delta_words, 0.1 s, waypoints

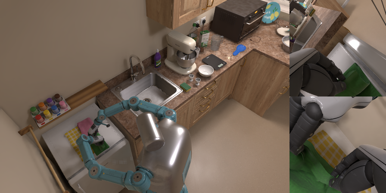R -516 1491 896, -13 99 5, -76 -7 -64, 0, tips 16 42 124, 21 57 126, 4 54 124. L -453 1489 813, -8 99 9, -78 0 -63, 0, tips 16 -43 123, 22 -56 125, 4 -56 124. Base. Camera 2399, -5 75 66, 100 6 0

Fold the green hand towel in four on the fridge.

R left 15 down 21 near 12 cw 1 tipleft 1t501516493i499486495m500496498 L left 15 down 22 near 12 tipaway 0t502486495i499511495m500504498 B500500500
